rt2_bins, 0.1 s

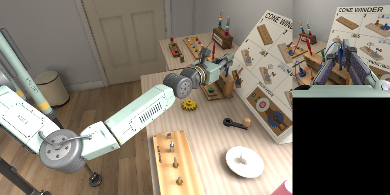R 828 530 941, 39 92 -5, 92 -39 2, 8. Camera 927 -107 1286, -48 61 -63, 84 52 -13

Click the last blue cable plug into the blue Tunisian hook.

0 128 128 127 128 128 128 212
